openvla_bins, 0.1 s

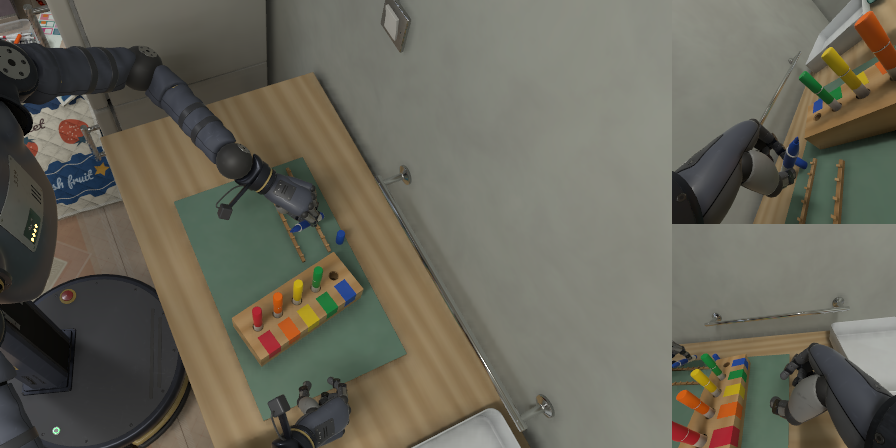R -29 295 1114, -20 -29 94, 98 -13 17, 17, tips 15 25 124, 15 69 126, 7 44 74, -10 40 66, -22 39 59. L -62 -6 1345, 31 41 85, -86 -27 44, 5, tips 15 -31 124, 16 -59 125, 6 -44 65, -9 -41 57, -21 -40 52. Base. Camera 1302, 9 -46 -88

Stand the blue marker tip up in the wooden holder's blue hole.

128 128 128 130 128 129 44 128 128 128 128 128 128 128 128 128 128 128 128 128 128 128 132 133 122 112 116 116 0 128 128 128 128 128 128 128 128 128 127 127 128 128 128 128 128 128 128
